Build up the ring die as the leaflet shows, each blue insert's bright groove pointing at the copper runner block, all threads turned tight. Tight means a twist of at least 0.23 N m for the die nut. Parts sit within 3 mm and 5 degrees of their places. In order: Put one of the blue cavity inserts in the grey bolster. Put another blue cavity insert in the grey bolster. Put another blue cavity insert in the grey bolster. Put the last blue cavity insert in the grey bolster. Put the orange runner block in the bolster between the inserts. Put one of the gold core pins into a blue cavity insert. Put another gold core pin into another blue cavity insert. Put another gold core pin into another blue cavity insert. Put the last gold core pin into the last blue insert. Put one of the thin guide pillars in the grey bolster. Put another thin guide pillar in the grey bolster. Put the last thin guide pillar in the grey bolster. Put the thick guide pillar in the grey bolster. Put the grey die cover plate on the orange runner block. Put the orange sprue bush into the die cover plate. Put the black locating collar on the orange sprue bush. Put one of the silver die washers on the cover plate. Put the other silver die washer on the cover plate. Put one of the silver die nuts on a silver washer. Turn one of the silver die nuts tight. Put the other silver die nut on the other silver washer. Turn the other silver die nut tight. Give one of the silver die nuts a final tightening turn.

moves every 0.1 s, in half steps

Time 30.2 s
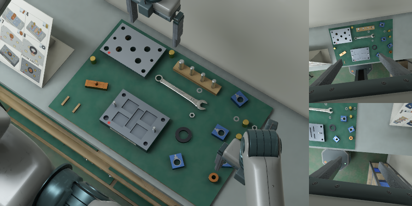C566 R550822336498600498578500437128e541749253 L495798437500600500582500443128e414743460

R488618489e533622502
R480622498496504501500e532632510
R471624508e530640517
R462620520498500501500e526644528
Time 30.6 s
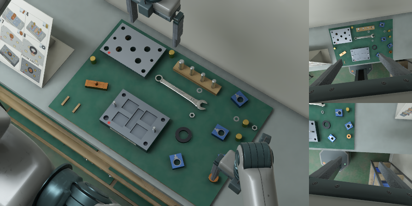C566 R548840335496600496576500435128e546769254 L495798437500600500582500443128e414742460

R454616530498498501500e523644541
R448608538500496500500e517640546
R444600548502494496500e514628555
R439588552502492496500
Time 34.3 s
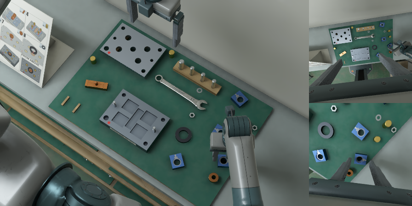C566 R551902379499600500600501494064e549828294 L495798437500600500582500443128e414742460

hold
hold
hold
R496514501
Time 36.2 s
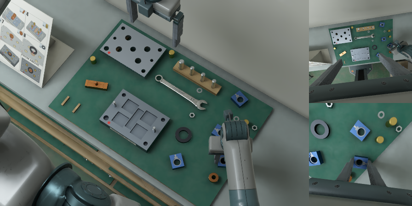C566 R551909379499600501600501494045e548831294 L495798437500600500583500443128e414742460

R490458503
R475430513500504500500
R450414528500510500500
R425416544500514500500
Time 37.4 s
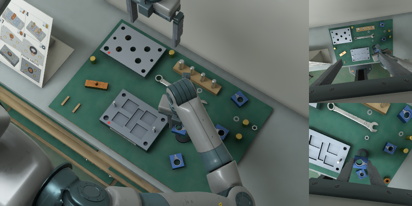C566 R511891403501600500593500465045e544837326 L495798437500600500582500443128e414742460

R380498568501526502500e470496615
R378500566501524502500e464492617
R380502568500522500500e457490618
R381506566500520500500e444504611
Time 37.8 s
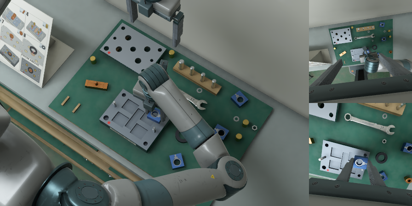C566 R491891415500600500587500451045e539836346 L495798437500600500583500443128e414742460

R383516565500520500500e428520601
R396526557501516502500
R423534542
R453532525
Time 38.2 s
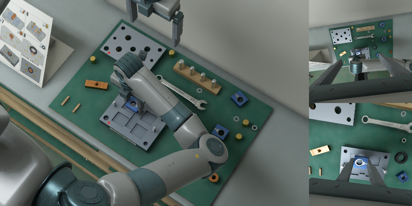C566 R476895425500600500582500443045e528840361 L495798437500600500582500443128e414742460

R478520511
hold
hold
hold
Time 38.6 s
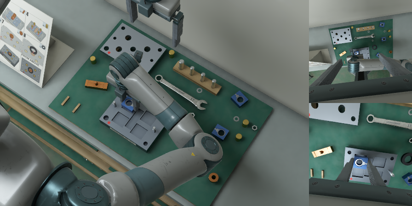C566 R472898427500600500582501443045e525841362 L495798437500600500582500443128e414742460

hold
R496506501508500501500
R494514502517500502500
R496518501517500502500
R497514500
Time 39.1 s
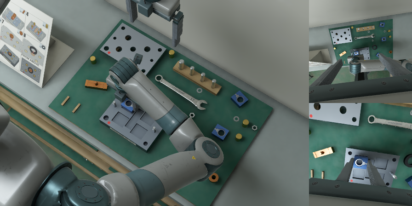C566 R471900428499600507582505443045e526843358 L495798437500600500583500443128e414742460

R499508496
R499502496500500500500
R499502496494500499500
R497502497487500497500
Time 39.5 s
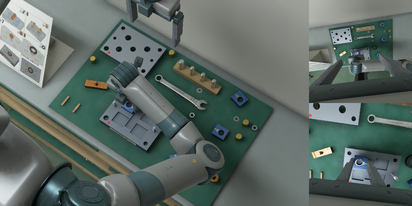C566 R471902427499600508582506443045e526844357 L495798437500600500583500443128e414742460

R497504500485500497500
R497504500487500497500
R497506500
R497506500
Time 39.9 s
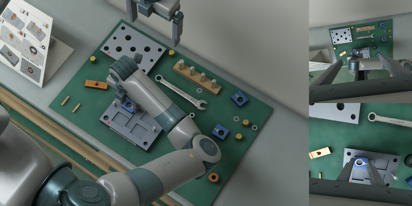C566 R471903427500600501582500443045e524843361 L495798437500600500582500443128e414742460

R499506498
hold
hold
R499500498500500500519
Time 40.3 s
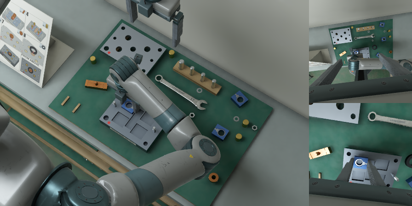C566 R471904427500600501582501443045e524844361 L495798437500600500582500443128e414742460

R500494500
R507472499
R523446502
R553432505499504498500
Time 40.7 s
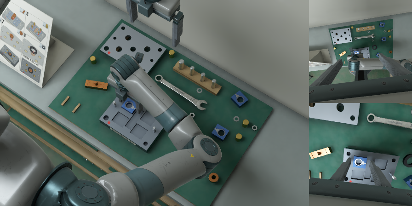C566 R473900428500600501582501443064e525842361 L495798437500600500583500443128e414742460

R586432507499506498500
R614446510500510500500
R628462511500510500500
R634476512500512500500e555456463
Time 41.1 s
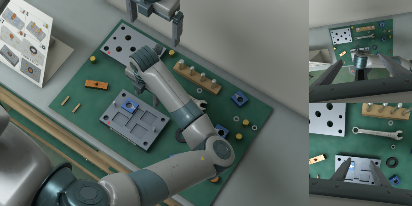C566 R490891429500600501579500439064e534835357 L495798437500600500582500443128e414742460

R635486510500512500500
R637492512500514500500
R637496512500514500500
R637496512500514497500
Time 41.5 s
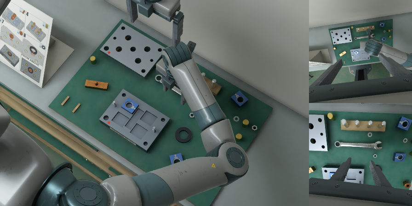C566 R513890431499600500575501433064e541829351 L495798437500600500583500443128e414742460

R637496512500514497500
R637500512500512497500
R637502512502512499500
R635506513502512499500
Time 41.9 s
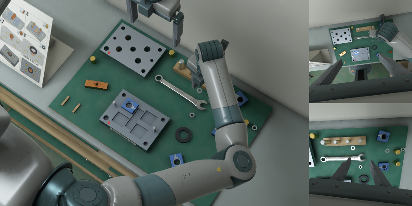C566 R534890433499600500570500429064e545824348 L495798437500600500582500443128e414742460

R634512512502512499500
R629528513500510497500
R620544510500510497500
R589554507e483498532
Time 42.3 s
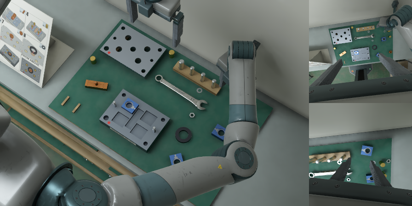C566 R559894435499600500565500424064e545822351 L495798437500600500582500443128e414742460

R555556504e483504530
R524540501
hold
hold
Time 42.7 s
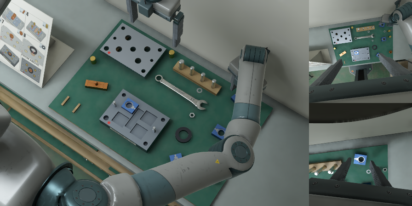C566 R567902435499600500563500423064e543822354 L495798437500600500582500443128e414742460

hold
hold
hold
R498514501
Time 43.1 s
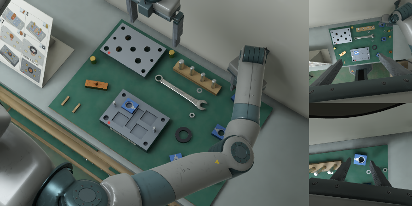C566 R567902435500600500563500423064e543822353 L495798437500600500582500443128e414742460

R497530503500502500500
R496540501
R497538500
R497524500
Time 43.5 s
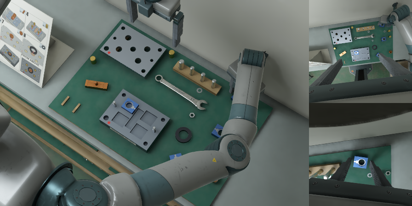C566 R567909436500600500563500422064e541825355 L495798437500600500582500443128e414742460

hold
hold
hold
hold
R499496498502500499471 L484522503500500500470
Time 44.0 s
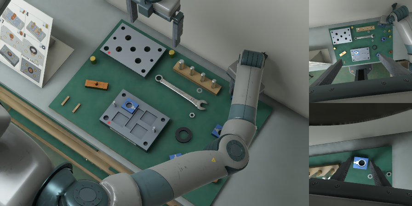C566 R567910436500600500563500422064e540826356 L495798437500600500582500443128e414742460

L469550507
L450582512502498499500
R494494499 L439600514502496499500
R482474497 L433612513500492500500
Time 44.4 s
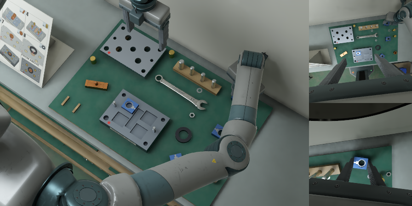C566 R567910436500600500563500422045e541826355 L489810438500600501583500444098e409748466

R464452491500498500500 L431616513500488500500
R431440482500496500500 L431618513498486501500e449564542
R399444472500492500500 L431618513499484498500
R373458465498488501500 L431618513499482498500
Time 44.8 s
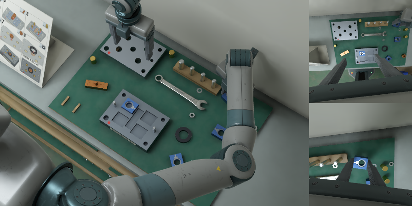C566 R558902434501600501564500424045e544825349 L478830441500600501587500451098e400759474

R363470462498484501500 L431620513500480500500
R360482462498482501500 L432620515500480500500
R359490463498482501500e494520487 L432620515500478500500
R359496463498482501500e491522495 L432618515500478500500
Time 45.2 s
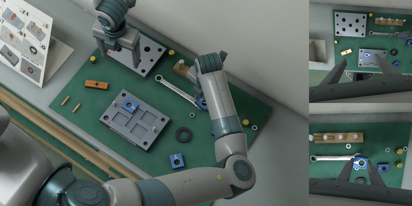C566 R532899427501600501572500431045e545829342 L466853444500600500593500463098e391771479

R357496462500482503500e486524501 L431618513500478500500
R357496462500482503500e481528508 L431618513500480500500
R359496463500484503500e476530515 L433618513500482500500
R359498463498486501500e471532521 L433618513500482500500
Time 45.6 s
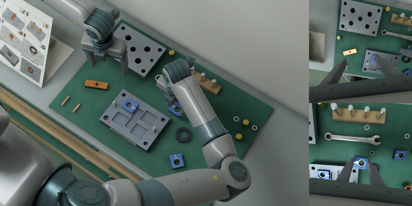C566 R508898421501600501579500438045e542833342 L455874447500600500597500474098e382783482

R363498465498486501500 L435618515500484500500
R382500467 L433620513500486500500
R407500475 L436616514500490500500e450566499
R443498484 L446598510e463554496
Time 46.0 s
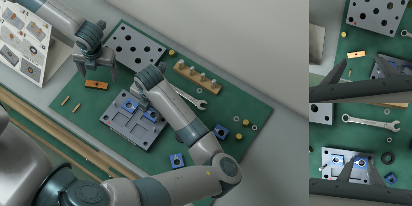C566 R489899417500600501582500442045e537838346 L444894450500600500598500482098e373795482

L459576507
L476546502
hold
hold
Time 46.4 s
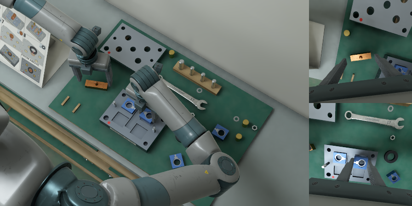C566 R487899416500600500582500442045e536839347 L440902451500600500598500482098e369801482

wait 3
L499498498500498500500
R500498497 L499496498
hold
hold
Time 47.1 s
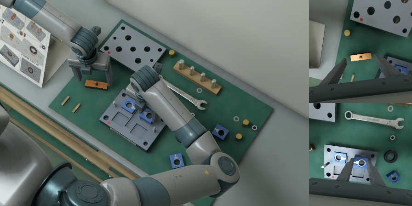C566 R488899416500600500582500442045e536839347 L440902451500600500599500483098e369801482

hold
R499504498510498502500
R498512501518498503500
R500516500
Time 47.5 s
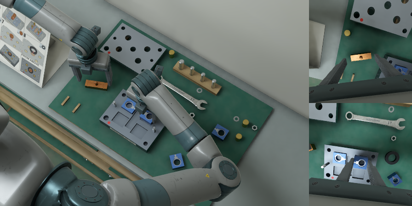C566 R487900416499600504582503443045e537840344 L440902451500600500599500483098e369801482

R499514498
R499510496
R501504494
R501502494494500499500
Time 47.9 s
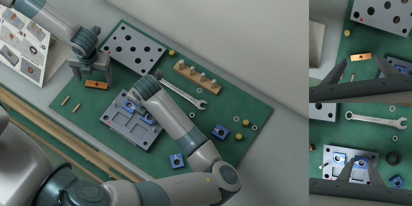C566 R488902416499600508582506443045e537841341 L440902451500600500599500483098e369801482

R499502496489500499500
R500504497486500496500
R499506498489500496500
R499508498493500498500
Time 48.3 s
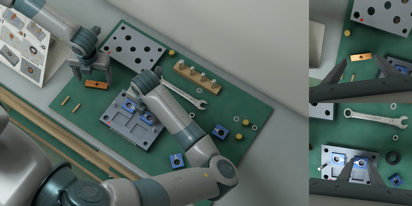C566 R487903416500600501582501443045e535841345 L440902451500600500599500483098e369801482

R499508498
hold
hold
hold
R499500498500500500519
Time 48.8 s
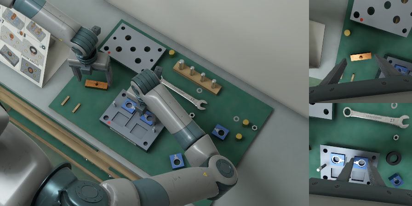C566 R487904416500600500582500443045e535842345 L440902451500600500599500483098e369801482

R500494497
R502472496
R505442493
R512414480500510500500e530460502
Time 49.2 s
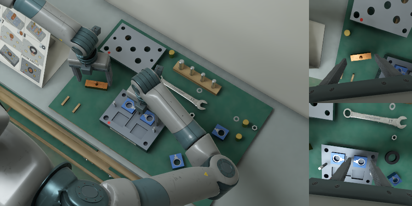C566 R488902416500600500582500443064e536840346 L440902451500600500599500483098e369801482

R524398463500524500500e549436491
R542404437500540500500e559434462
R555422416500550500500e565432431
R566452397498556501500e562440402
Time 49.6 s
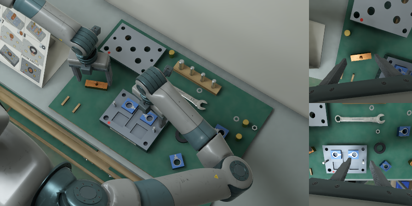C566 R494885407500600501570501429064e545830340 L440902451500600500599500483098e369801482

R569478389498560501500e556452379
R571508388497560500500
R566534394497558500500
R556564410497552500500
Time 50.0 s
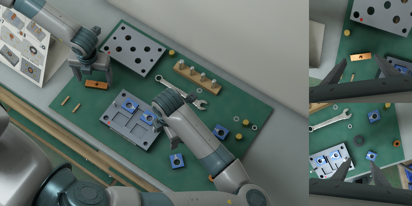C566 R505885389500600500541500409064e552824318 L440902450500600500599500483098e369801482

R543586429500546500500
R527590454500530500500
R514576476
R505548491
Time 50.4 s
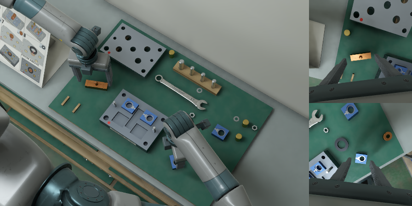C566 R511899380500600500522500402064e551827305 L440902450500600500599500483098e369801482

hold
hold
hold
hold
hold
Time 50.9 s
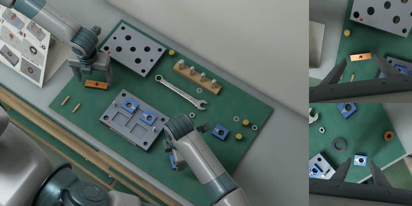C566 R512902379500600500522500402064e550828304 L440902450500600500599500483098e369801482

R496514498
R495530497
R495540497
R496538498
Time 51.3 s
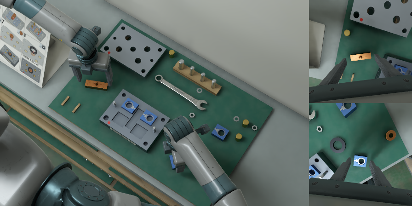C566 R511905379500600500522500402064e549830304 L440902450500600500599500483098e369801482

R497526500
hold
hold
hold
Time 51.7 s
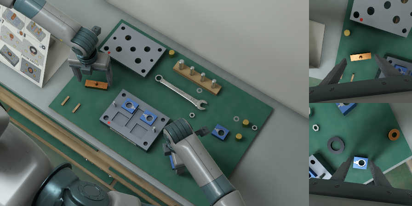C566 R511910379500600500522500402064e549832304 L440902450500600500599500483098e369801482

hold
hold
R499498498500500500471
hold
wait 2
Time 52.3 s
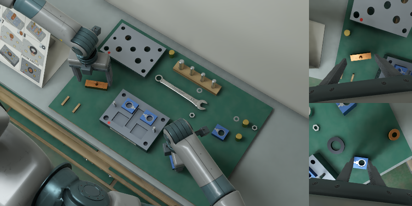C566 R511910379500600500522500402045e549832304 L440902451500600500599500483098e369801482

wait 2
R499494498
R499468498
R497436500e515472509
R491400505502490499500e522458521
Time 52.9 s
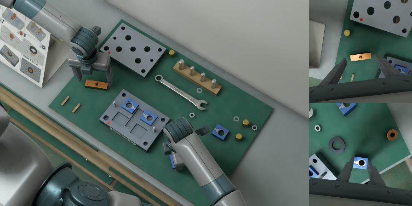C566 R511906379500600500522500402045e550830304 L440902450500600500599500483098e369801482

R483378511500476500500
R462376526500460500500
R440388544500450500500
R416418561499444498500
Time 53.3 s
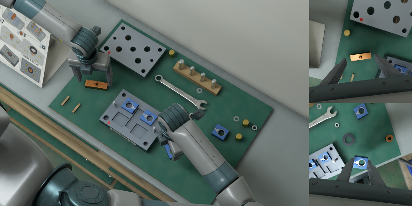C566 R506886383500600501539501408045e553823312 L440902450500600500599500483098e369801482

R402450576499442498500
R391484582500440500500
R393514580500442500500
R405552570501448502500e447538603
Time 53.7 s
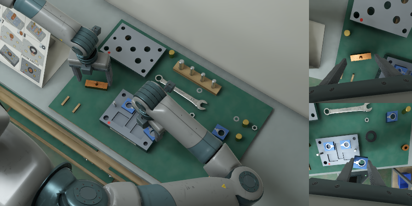C566 R490882396500600500568500427045e547827336 L440902451500600500599500483098e369801482

R424580555501456502500e449542573
R450588533501470502500
R473578517
R489552506
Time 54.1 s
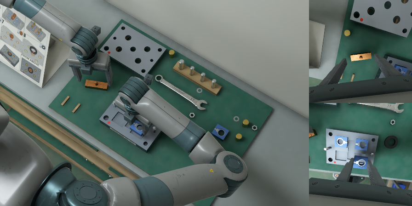C566 R480894404500600500581500442045e540834345 L440902451500600500599500483098e369801482

hold
R499506498502500499500
hold
hold
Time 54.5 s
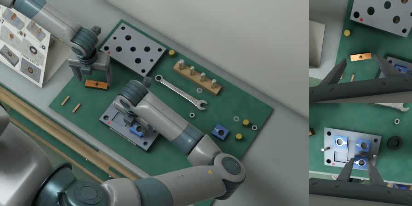C566 R479899404500600500582500443045e539836345 L440902451500600500599500483098e369801482

hold
R500506500510500502500
R500514500517500504500
R499518498515500503500
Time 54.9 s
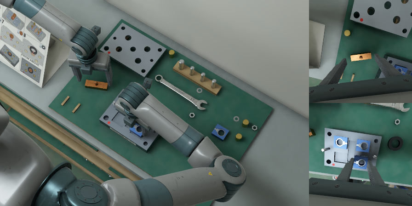C566 R479900405499600504582503443045e540837342 L440902451500600500599500483098e369801482

R499514498
R499508496
R499504493
R499504493494500499500
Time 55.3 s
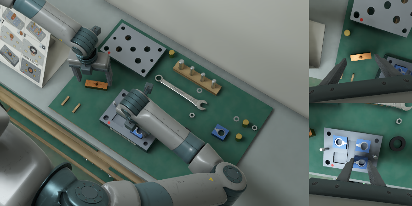C566 R479902404499600508582506443045e540838339 L440902451500600500599500483098e369801482

R499504496490500498500
R499504498487500497500
R499504498487500497500
R499506498
